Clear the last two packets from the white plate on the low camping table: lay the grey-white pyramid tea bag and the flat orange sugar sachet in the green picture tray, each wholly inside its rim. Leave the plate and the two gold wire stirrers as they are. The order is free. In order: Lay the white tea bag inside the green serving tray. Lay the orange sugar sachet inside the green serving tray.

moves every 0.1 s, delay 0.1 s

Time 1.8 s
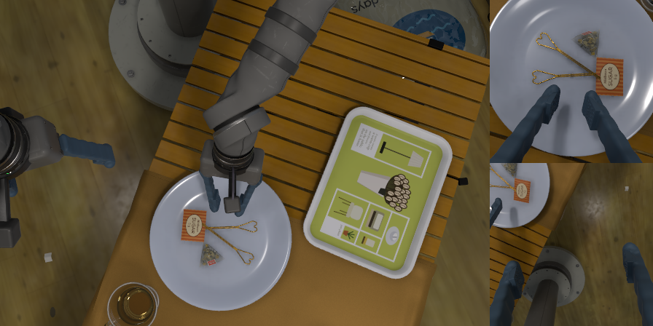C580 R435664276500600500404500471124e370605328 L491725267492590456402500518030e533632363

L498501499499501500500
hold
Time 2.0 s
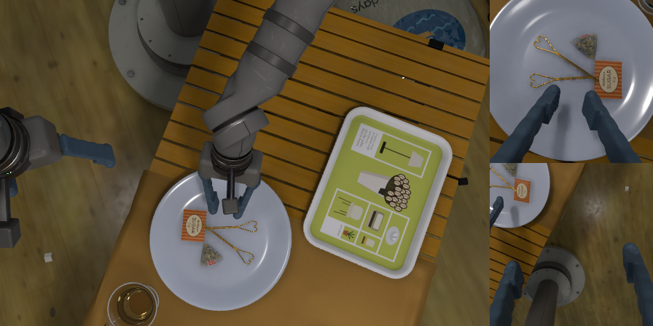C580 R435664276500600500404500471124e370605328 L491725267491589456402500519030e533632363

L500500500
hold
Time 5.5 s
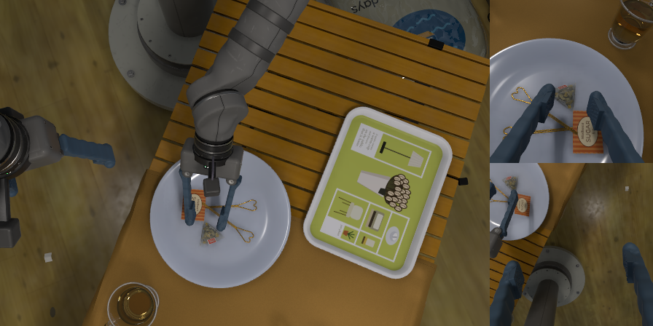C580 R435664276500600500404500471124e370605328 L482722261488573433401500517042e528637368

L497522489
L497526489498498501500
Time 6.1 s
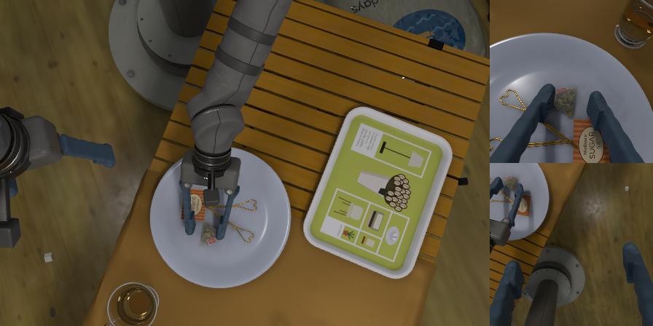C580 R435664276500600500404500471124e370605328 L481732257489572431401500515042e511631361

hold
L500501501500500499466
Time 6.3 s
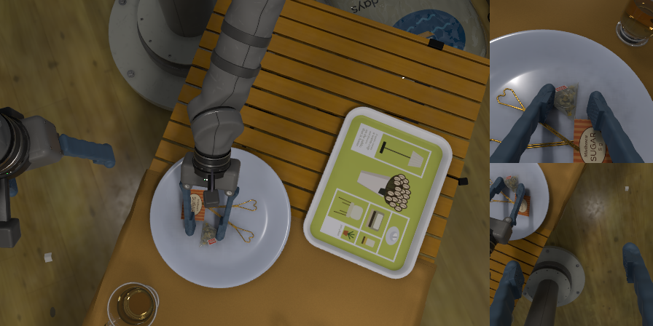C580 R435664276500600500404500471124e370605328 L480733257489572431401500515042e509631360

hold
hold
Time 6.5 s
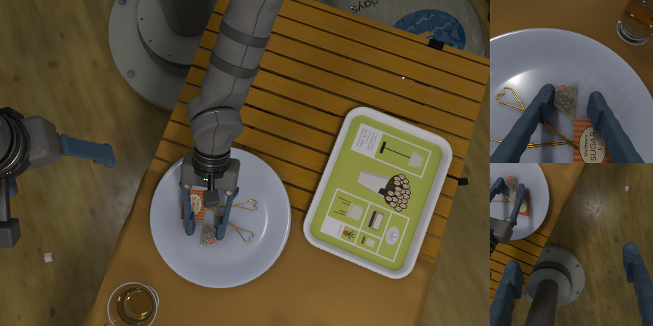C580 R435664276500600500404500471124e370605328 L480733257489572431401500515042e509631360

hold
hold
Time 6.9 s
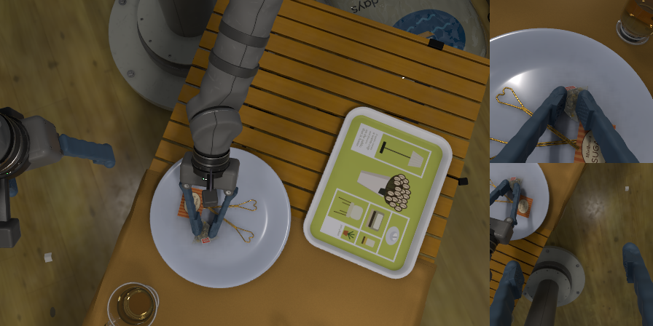C580 R435664276500600500404500471124e370605328 L480733257489572431401500515006e509631360

hold
hold
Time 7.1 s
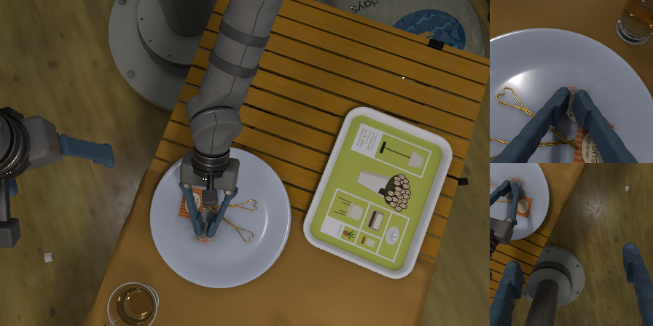C580 R435664276500600500404500471124e370605328 L480733257490572431401500515005e509631360

L501494500
L501485503
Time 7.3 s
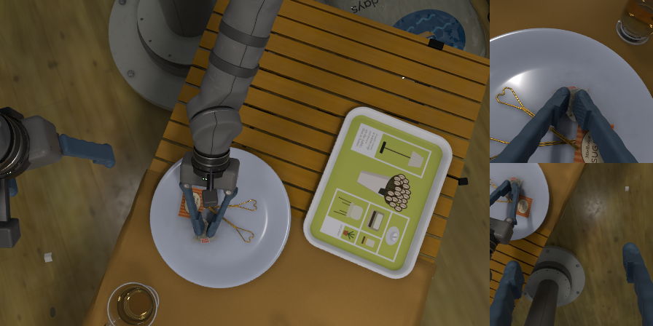C580 R435664276500600500404500471124e370605328 L480733257490572431401500515005e510631360

L502476506
L501469509e546515521
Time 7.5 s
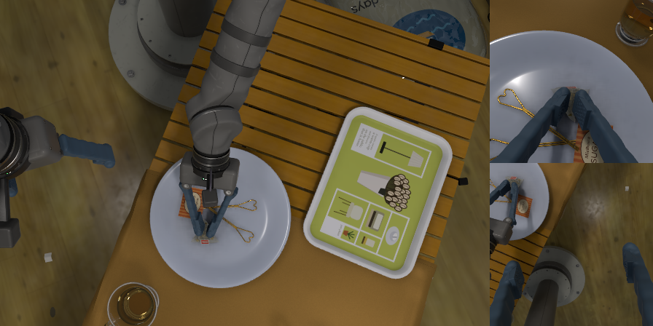C580 R435664276500600500404500471124e370605328 L481731257490572431401501515006e516634364

L501467509
L500475507
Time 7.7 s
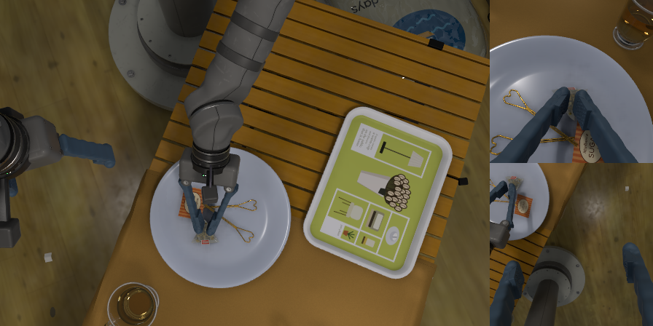C580 R435664276500600500404500471124e370605328 L481726258490572431401501515006e524636367

hold
hold
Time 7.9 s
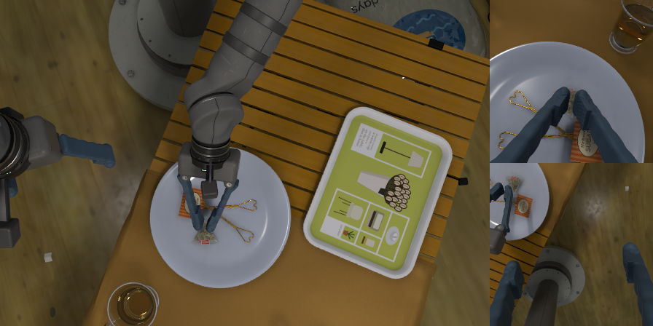C580 R435664276500600500404500471124e370605328 L481722260490572431401501515006e527637368

hold
hold
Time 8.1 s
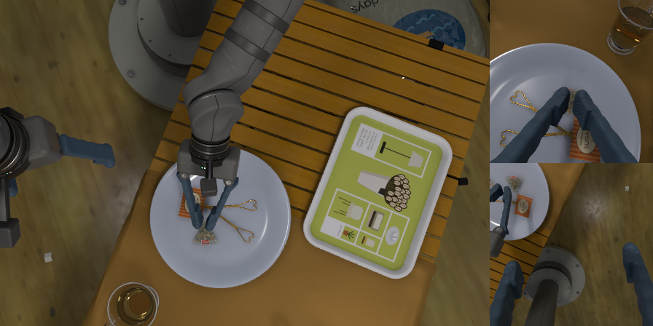C580 R435664276500600500404500471124e370605328 L481721260490572431401500515006e527637369

L500501500500500500524
L499505499501499500500
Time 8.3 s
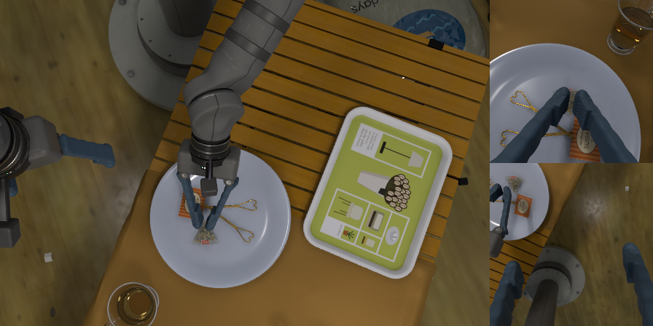C580 R435664276500600500404500471124e370605328 L481721260490572431401500515006e527637369

L498511498502498500500
L496517496
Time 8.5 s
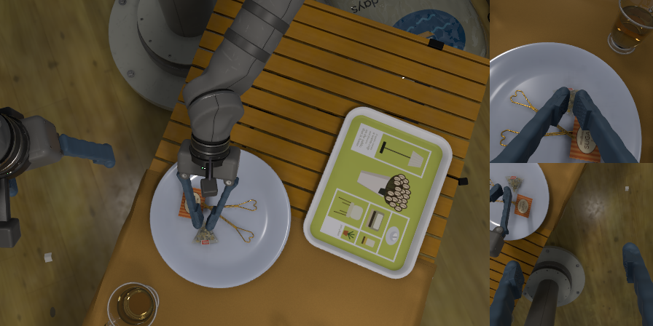C580 R435664276500600500404500471124e370605328 L481722260490572432401500515006e525637368

L496522496
L495524496
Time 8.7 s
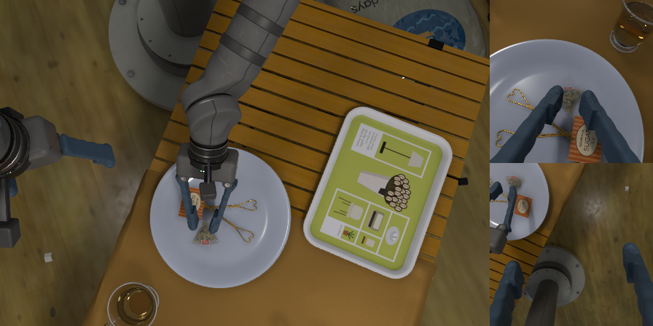C580 R435664276500600500404500471124e370605328 L480725259491573432401500514030e521636366

L496524496
L497520497
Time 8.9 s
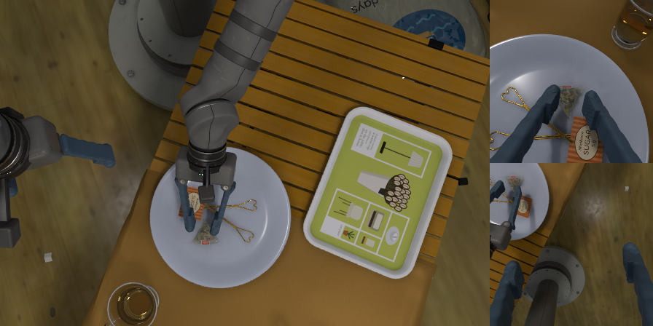C580 R435664276500600500404500471124e370605328 L479730258491573432401500514030e516634364

L498516498
L499510500
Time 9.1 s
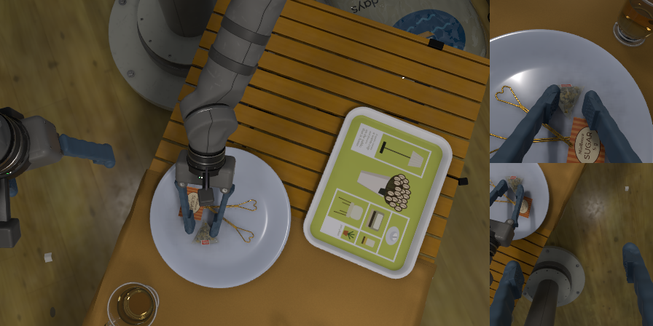C580 R435664276500600500404500471124e370605328 L479732258491573432401500514030e511632361

hold
hold
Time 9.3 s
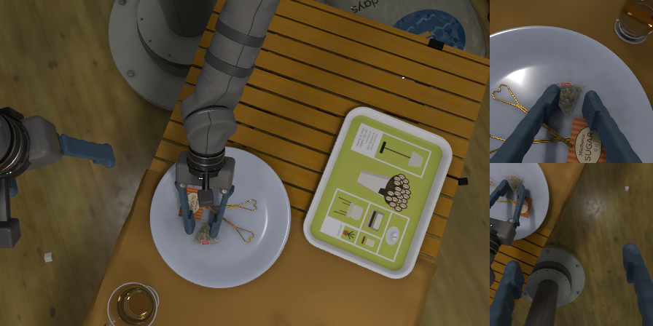C580 R435664276500600500404500471124e370605328 L479734258491573432401500514030e508631360

L499501500500500500470
hold
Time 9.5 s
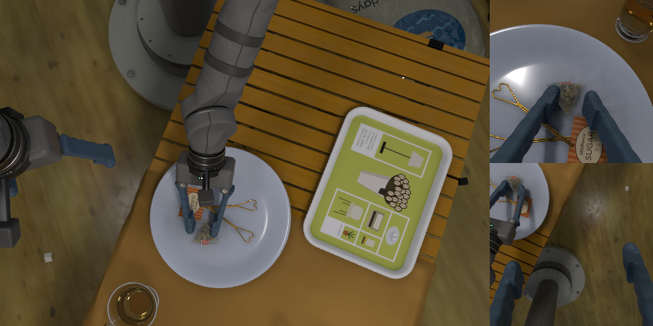C580 R435664276500600500404500471124e370605328 L479734258491573432401500514030e508630360

L500500500
hold
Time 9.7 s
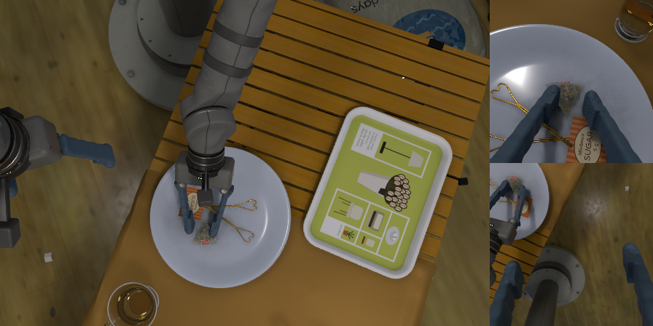C580 R435664276500600500404500471124e370605328 L479734258491573432401500514030e507630360

hold
hold
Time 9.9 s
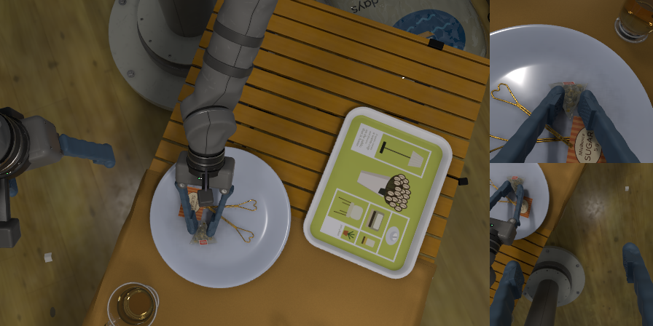C580 R435664276500600500404500471124e370605328 L479734258491573432401500514000e508630360

hold
hold
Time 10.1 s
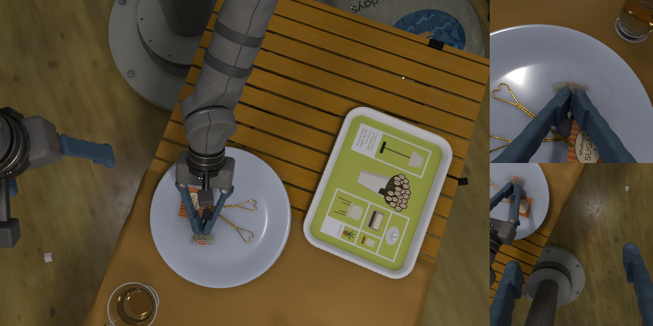C580 R435664276500600500404500471124e370605328 L479734258491573432401500514000e508630360

L500499500
L500492501
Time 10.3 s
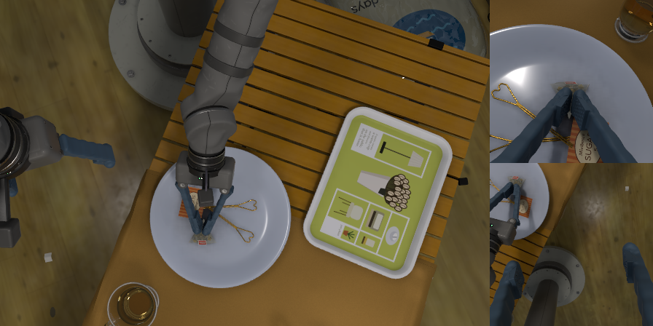C580 R435664276500600500404500471124e370605328 L479734258491573432401500514000e508630360

L500484503
L501478506
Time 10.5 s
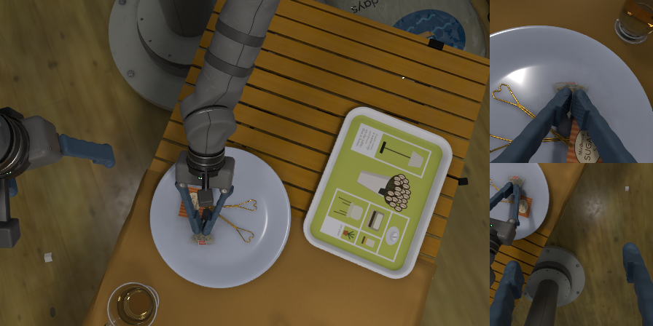C580 R435664276500600500404500471124e370605328 L479732258491573432401500514000e512633362

L501475507
L501474507
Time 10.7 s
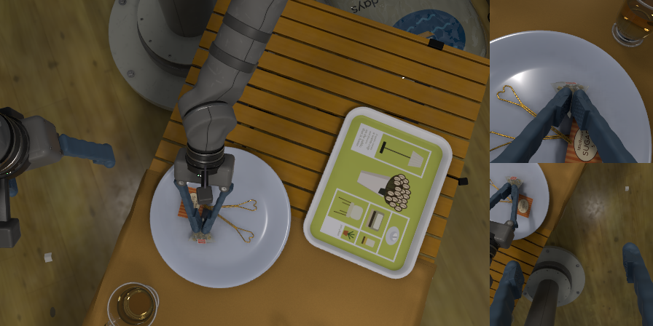C580 R435664276500600500404500471124e370605328 L479728259491573432401500514000e518635365

L501475506
L501482505
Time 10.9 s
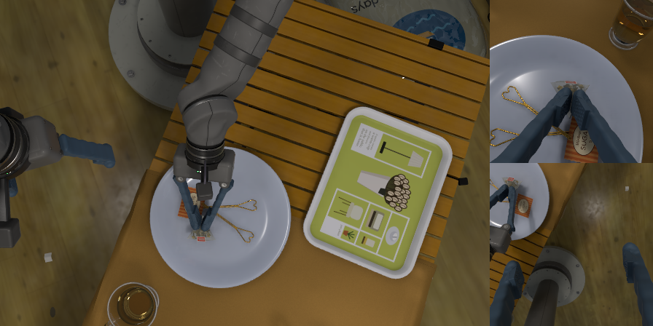C580 R435664276500600500404500471124e370605328 L479724260491573432401500514000e522637368

hold
L500497501
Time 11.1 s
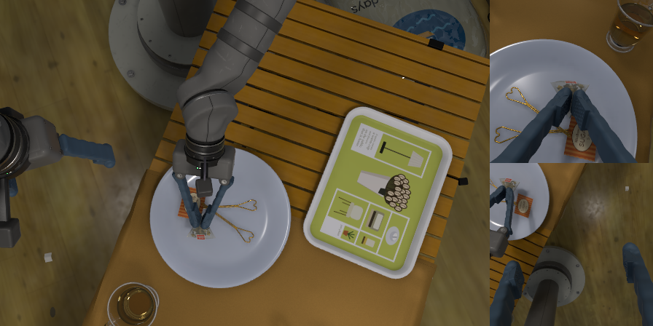C580 R435664276500600500404500471124e370605328 L479721261491573432401500514000e524638369

hold
hold
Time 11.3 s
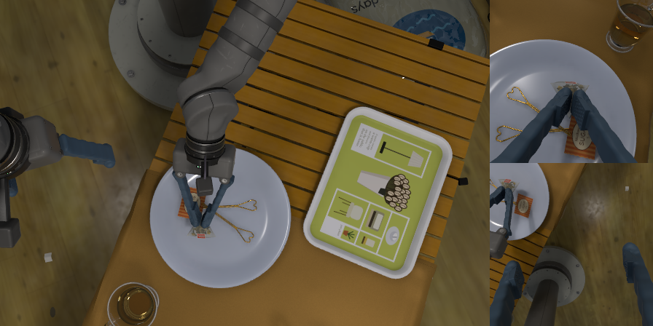C580 R435664276500600500404500471124e370605328 L479721261491573432401500514000e525638369

hold
L521499508501498500500
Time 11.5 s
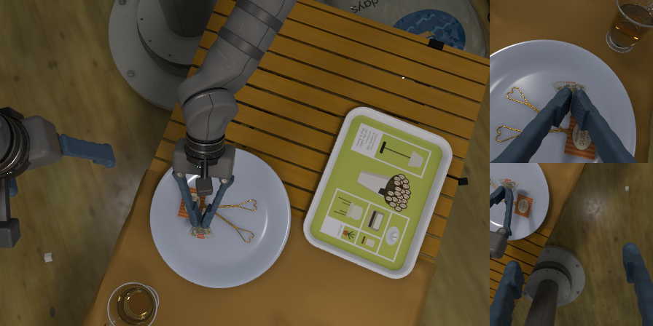C580 R435664276500600500404500471124e370605328 L479721261491573432401500514000e524638369

L543499517502496500500e538506519
L561499524503494500500e552506527
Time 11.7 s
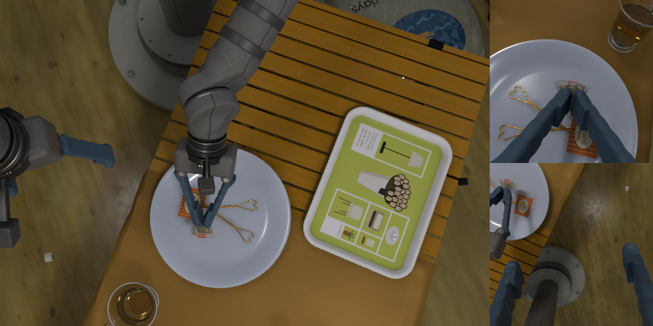C580 R435664276500600500404500471124e370605328 L484721263492574433401500512000e529639372

L567498527503493501500e555504529
L568498527503493500500
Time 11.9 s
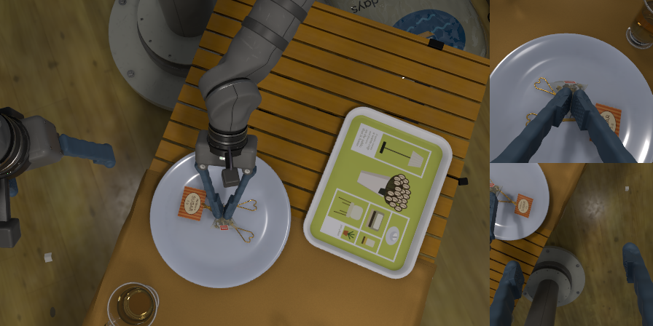C580 R435664276500600500404500471124e370605328 L495721267494575434400500508000e538640376

R502503500499499500486 L569498528503493500500
R511517498496494497500 L569498528503493500500
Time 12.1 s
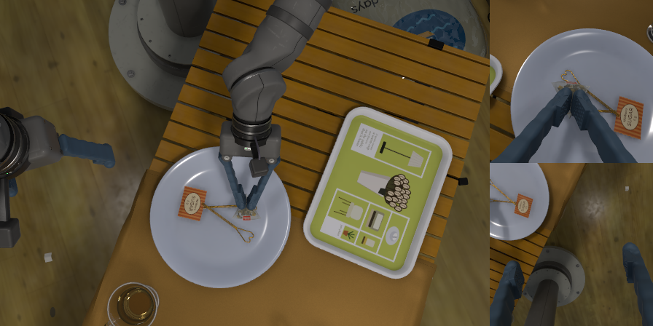C580 R435664276500600500404500471124e370605328 L506721271497576435400499504000e546640381

R522533497493489494472 L569498528503493500500
R530545496490485492500 L568499528503493500500e545489527
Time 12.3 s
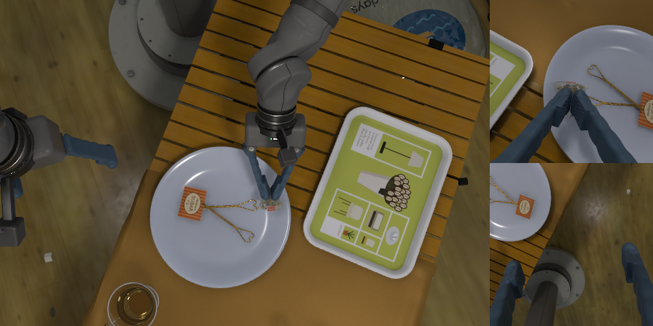C580 R438668276503600497406501466100e371608330 L517720276499577436400499500000e553639387

R533550495488483491481 L569498527503493500500
R534552494487482490500 L569498527503493500500
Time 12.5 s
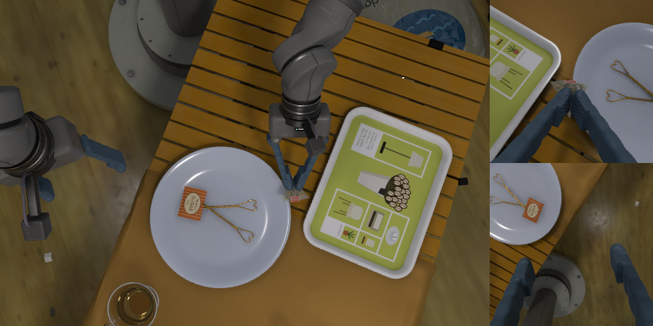C580 R443676275508599492410504458082e373614333 L528720280502578437400500496000e561637391

R535552494486481490485 L569498528503493500500
R536552494486481490500 L569498528503493500500
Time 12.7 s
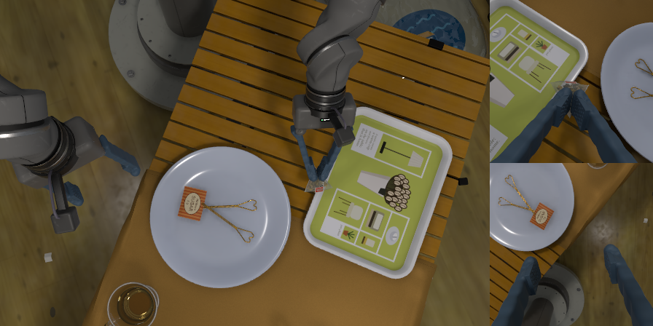C580 R449684274514598487415505448068e375619336 L539720285504579439400499493000e567635395

R536552495486481490486 L567500527503494500500
R535553495486482490500 L560507524502494500500e528483517
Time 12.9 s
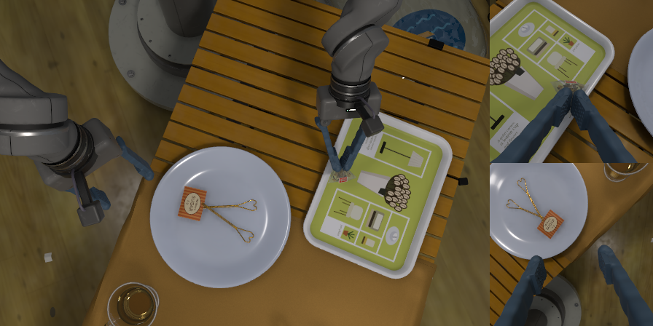C580 R455693273521596482421506439054e378623339 L550719289506580440401500489000e573632399

R535553495486482490485 L550516520502495500500
R535553495486482490500 L534525514
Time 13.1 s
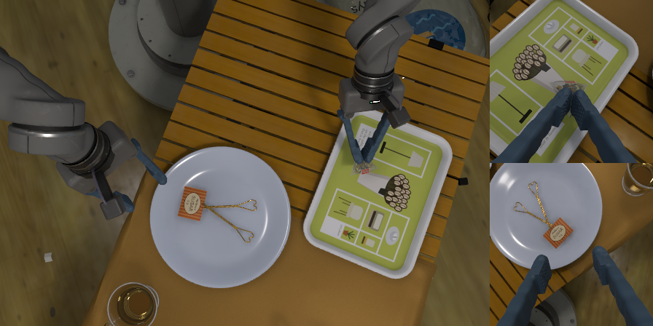C580 R460701273528593478428506431040e381626342 L559721293508581441401500486000e577629401

R536552495486482490485 L520530508
R536552496486482489500 L509532504
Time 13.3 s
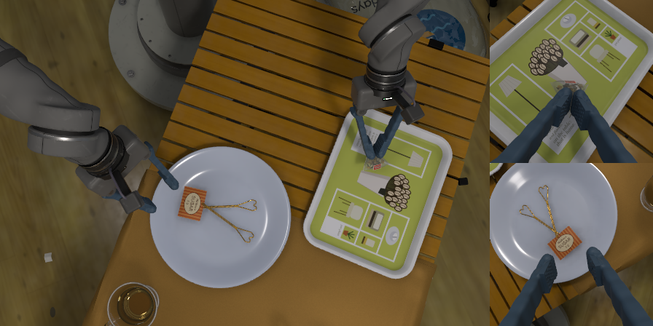C580 R466710272535590475435504424025e385629344 L563726295509581442401499485000e576629401

R533549496487483490500 L504531502500499499534
R523536497490487493500 L501523501
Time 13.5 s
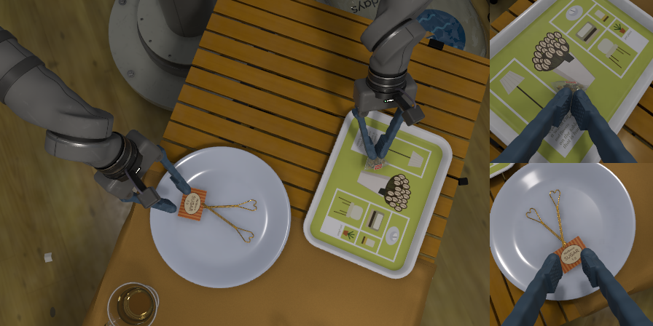C580 R472718272543586473443503418025e390631345 L564731295509581442401500484000e574631400

hold
L500505500500500500500
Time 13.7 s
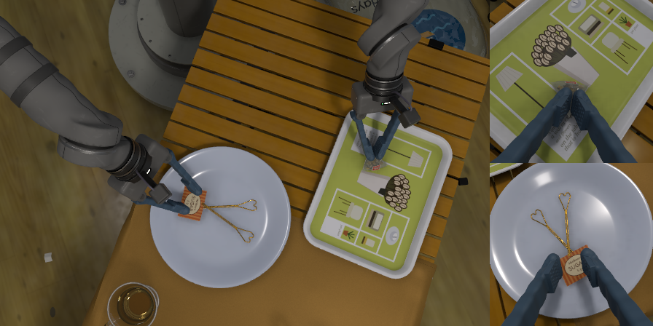C580 R475722271547584472448501414025e394631345 L564734295510581442401500484000e572632399

R502502499
hold
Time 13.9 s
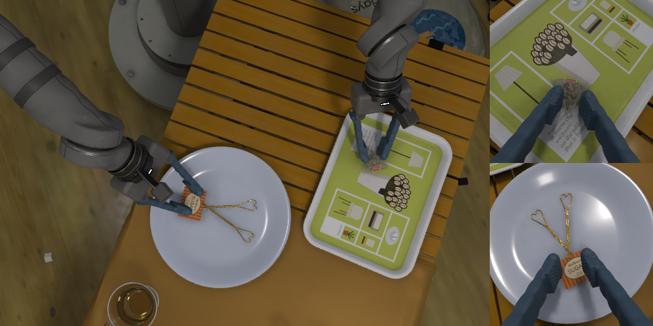C580 R475723271548583472449500414025e394631345 L564734295509581442401500484040e572633399

L500498501
L499488505
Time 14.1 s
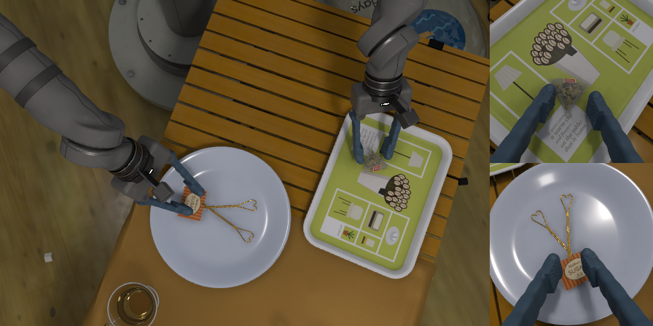C580 R475723271548583471449500414025e394631345 L564734295509581442401500484040e572632399

L499476510
L498467513
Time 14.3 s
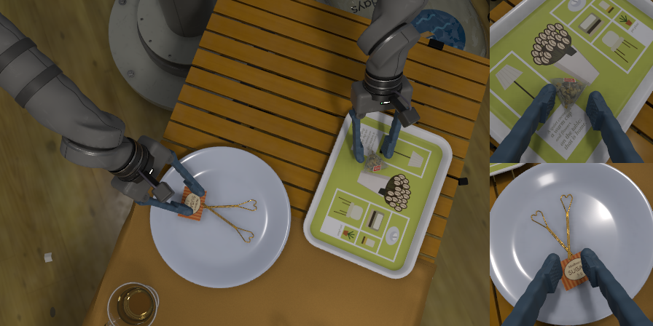C580 R475723271548583471449500414025e394631345 L564731296509581442401500484040e574632401

L498463514
L497462515
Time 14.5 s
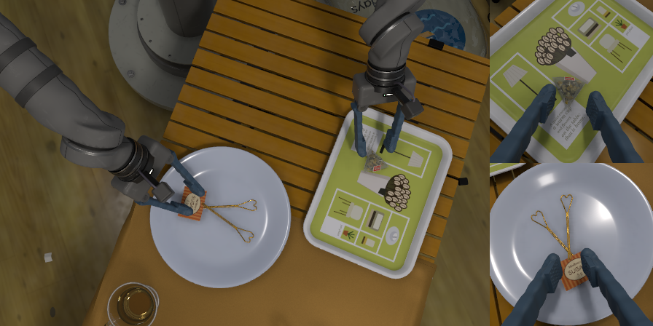C580 R475723271548583471449500414025e394631345 L564725299509581442401500484040e577629405

L498463514e523482517
L498474510
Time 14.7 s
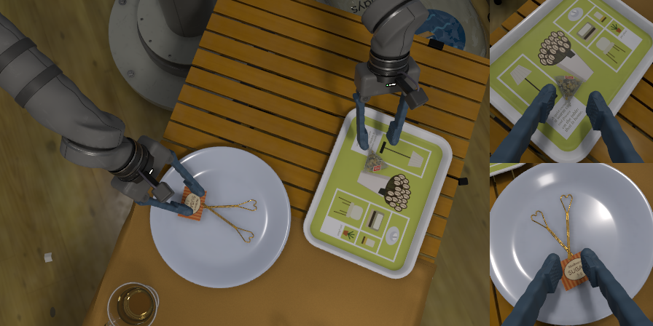C580 R475723271548583471449500414025e394631345 L563719301510581442401500484040e581627409

L499485506
hold
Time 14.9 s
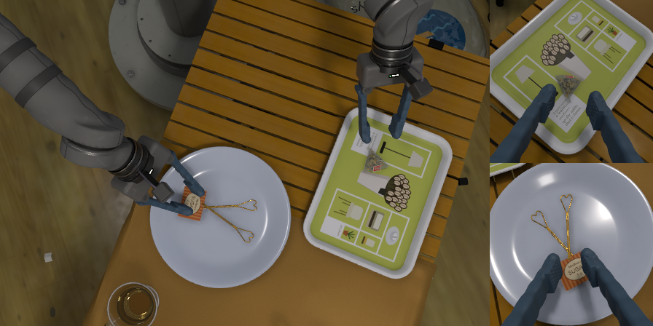C580 R475723271548583471449500414025e394631345 L563716302509581442401500484040e583625410

hold
hold
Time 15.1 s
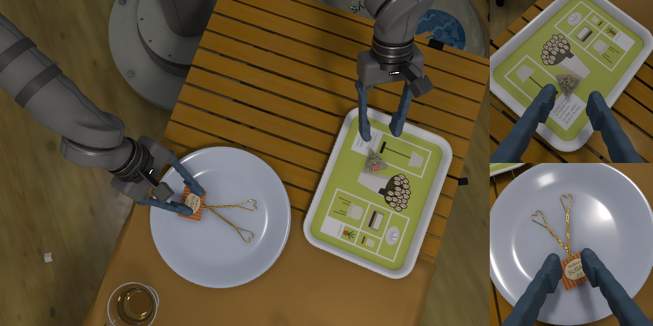C580 R475723271548583471449500414025e394631345 L563716303509581442401500484040e583625410

hold
R502511498501501501500
R504521497502502503500
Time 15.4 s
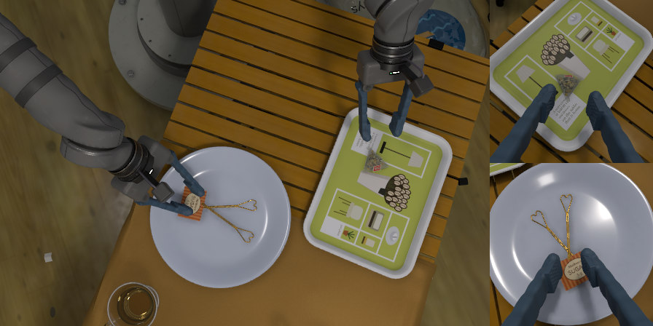C580 R475723271548583471449500414025e395631345 L563715303509581442401500484040e583625410

R505527497502502504500
R505527497502502503500
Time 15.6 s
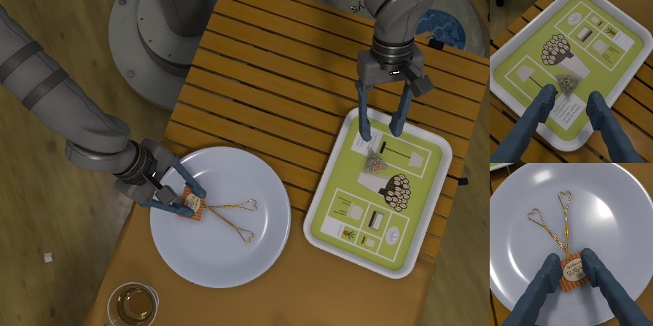C580 R476728270546584472448500415025e401631344 L563716303509581442401500484040e583625410

R503522498
R501516498
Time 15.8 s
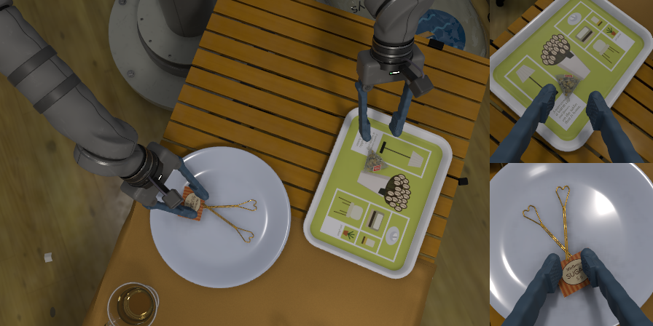C580 R477732270545585473447501415025e407630344 L563716303509581442401500484040e583625410

R500509499500501501500
R500505500
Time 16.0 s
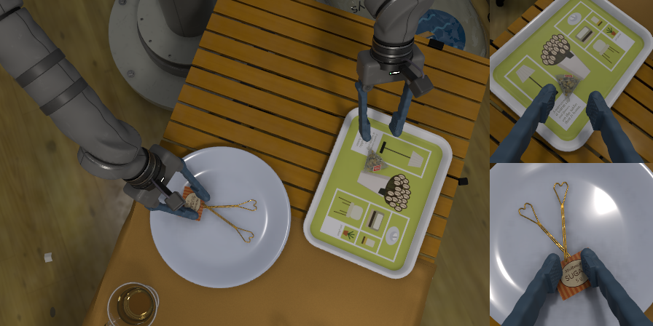C580 R477734270544585473447501415025e410630344 L563716303509581442401500484040e583625410

R498503501
R495501501
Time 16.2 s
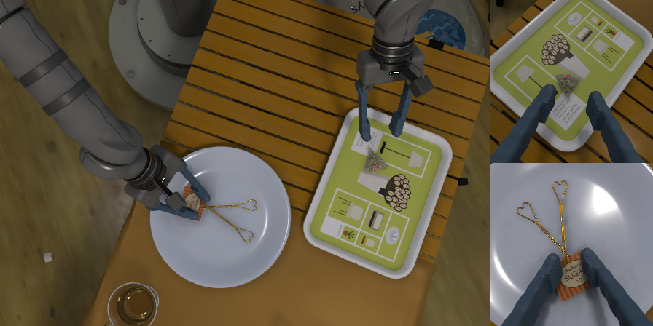C580 R477734270544586472446500416025e410630344 L563716303509581442401500484040e583625410

R492501502
R489500502
